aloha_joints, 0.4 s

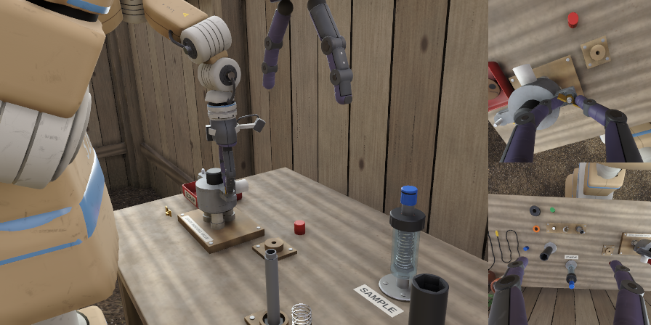R joints 154 14 -123 98 -69 58 77, 344 -178 1216, 0 0 -100, 0 100 0, 126, tips 0 -74 146, 0 74 147. L joints 115 14 -127 99 -56 19 -114, 403 173 957, 0 0 -100, -30 -95 0, 17, tips 0 17 146, 0 -17 146. Torso joints 538. Base. Camera 37 -594 1296, 44 83 -33, 87 -49 -6
[2.015, 0.238, -2.220, 1.726, -0.973, 0.326, -1.995, 0.14, 0.000, 0.017, 0.146, 0.000, -0.017, 0.146, 2.695, 0.240, -2.148, 1.718, -1.202, 1.017, 1.344, 1.00, 0.000, -0.074, 0.146, 0.000, 0.074, 0.147, 0.538, 0.000, 0.000, 0.000]

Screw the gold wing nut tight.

[2.020, 0.256, -2.170, 1.719, -1.033, 0.347, -1.766, 0.20, 0.000, 0.022, 0.146, 0.000, -0.021, 0.146, 2.695, 0.240, -2.148, 1.718, -1.202, 1.017, 1.344, 1.00, 0.000, -0.074, 0.146, 0.000, 0.074, 0.147, 0.538, 0.000, 0.000, 0.000]
